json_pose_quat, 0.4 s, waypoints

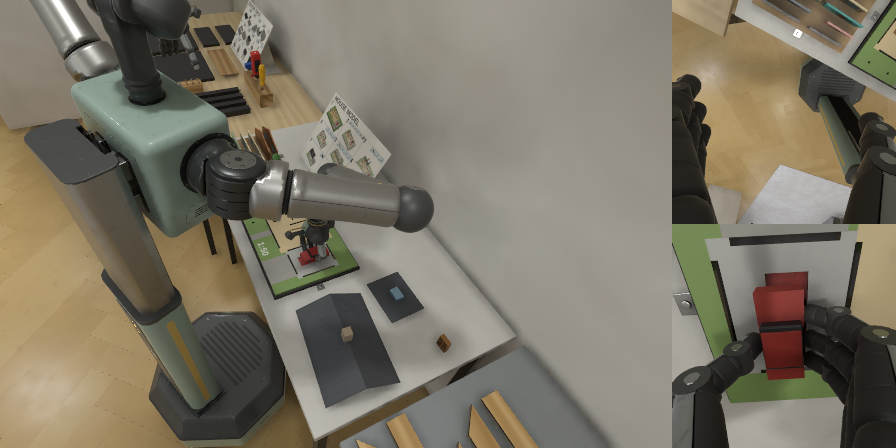R 335 -201 35, 1 3 -100, 34 94 4, 31, tips 0 -26 145, 23 23 146, 0 23 146, -23 23 147. L 363 427 425, 0 0 -100, 0 -100 0, 126, tips 0 76 145, 23 -74 147, 0 -74 147, -23 -74 147. Base. Camera -227 -714 995, 53 42 -73, 67 -74 7
{"right": {"position": [0.335, -0.201, 0.035], "rotation": [0.003, 0.175, 0.984, 0.018], "gripper": 0.031, "thumb": [0.000, -0.026, 0.145], "index": [0.023, 0.023, 0.146], "middle": [0.000, 0.023, 0.146], "ring": [-0.023, 0.023, 0.147]}, "left": {"position": [0.363, 0.427, 0.425], "rotation": [0.001, 1.000, 0.000, -0.001], "gripper": 0.126, "thumb": [0.000, 0.076, 0.145], "index": [0.023, -0.074, 0.147], "middle": [0.000, -0.074, 0.147], "ring": [-0.023, -0.074, 0.147]}, "base": [0.000, 0.000, 0.000]}

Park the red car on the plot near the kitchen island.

{"right": {"position": [0.331, -0.193, 0.031], "rotation": [0.001, 0.190, 0.982, 0.021], "gripper": 0.016, "thumb": [0.000, -0.013, 0.141], "index": [0.023, 0.015, 0.145], "middle": [0.000, 0.017, 0.145], "ring": [-0.023, 0.016, 0.145]}, "left": {"position": [0.363, 0.426, 0.426], "rotation": [0.000, 1.000, 0.000, -0.001]}}
